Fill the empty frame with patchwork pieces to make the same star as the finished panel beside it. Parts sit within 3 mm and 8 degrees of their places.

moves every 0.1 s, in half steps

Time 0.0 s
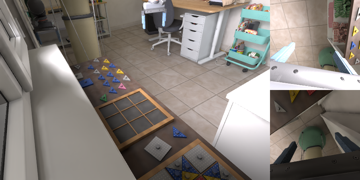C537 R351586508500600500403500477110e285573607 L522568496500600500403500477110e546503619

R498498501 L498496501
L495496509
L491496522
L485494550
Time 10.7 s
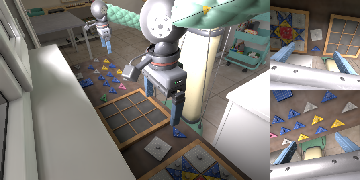C537 R449593477500600500457500590110e532579563 L511574327500600500457500590110e625471305

R501548502e499544496 L501546502e499556502
R501540502e497544495 L501538504e499548502
R501538504e495544494 L501536504e500546500
R501540504e495544494 L501538502e500548500
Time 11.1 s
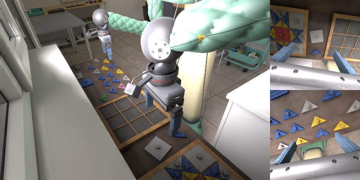C537 R449603477500600500457500590110e532588563 L511583327500600500457500590110e626480305

R501538502e495544494 L499536502e500546500
R499528502e492544491 L499526502e499536498
R499512502e492528491 L501510502
L501500502
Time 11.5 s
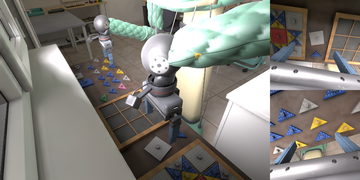C537 R449609477500600500457500590110e532596563 L511590327500600500457500590110e625487305

hold
hold
hold
L501512504500502500460
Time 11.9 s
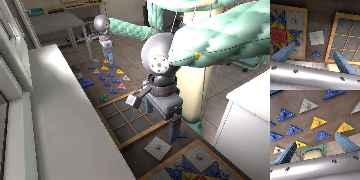C537 R449609477500600500457500590110e532596563 L511589327500600500457500590110e625487305

L500532506500504500460
L499566510500506500460
L500592515500508500460
L500600515500506500460
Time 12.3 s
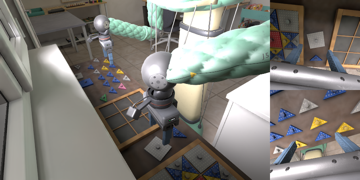C537 R449609477500600500457500590110e532596563 L511602328500600501461500592062e626500308

L499586510498504501466
L500556508498504501500
L502526507
L501508502500500500500
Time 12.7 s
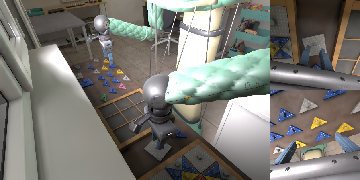C537 R449609477500600500457500590110e532596563 L511616330500600500463500593028e625511312

hold
hold
hold
L501504502
L501514502
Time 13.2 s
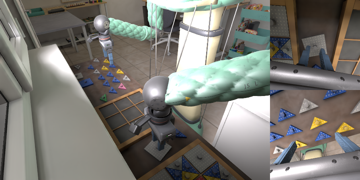C537 R449609477500600500457500590110e532596563 L511617330500600500463500593028e625512312

L501518504
L499518502
L499512502
L501508502
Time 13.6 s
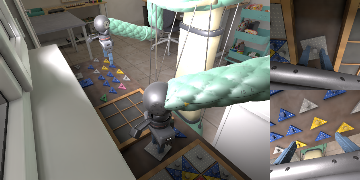C537 R449609477500600500457500590110e532596563 L511621330500600500463500593028e625515314

hold
hold
L499496502500500500472
hold
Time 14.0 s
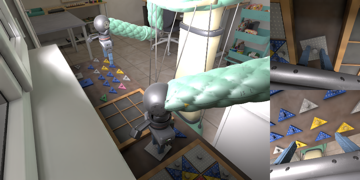C537 R449609477500600500457500590110e532596563 L511622330500600500463500593028e625516314

hold
hold
hold
hold
L501484502
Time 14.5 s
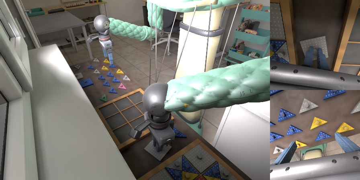C537 R449609477500600500457500590110e532596563 L511621330500600500463500593013e625516314

L499470504
L487452509500504500500
L468442518500510500500
L436446533500516500500
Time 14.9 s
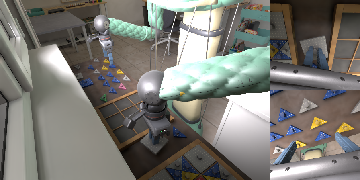C537 R449609477500600500457500590110e532596563 L506612332500600500467500595013e623513312

L409462548500522500500
L394486556500528500500
L399506552500526500500
L423518542500520500500
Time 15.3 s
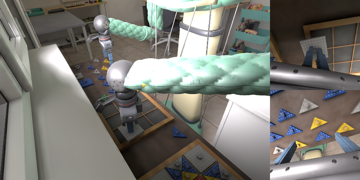C537 R449609477500600500457500590110e532596562 L486611343501600501485499599013e609532316

L452516528498514499500
L479510515
hold
L501500502
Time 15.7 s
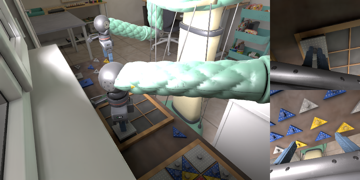C537 R449609477500600500457500590110e532596563 L481613345501600500489500599013e602539319

hold
hold
hold
L501506502
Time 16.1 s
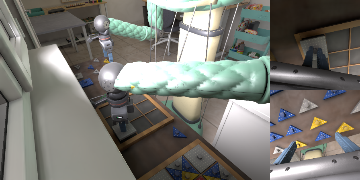C537 R449609477500600500457500590110e532596563 L481613345501600500489500599013e602539319

L501516502
L501520502
L502516501
L502512501
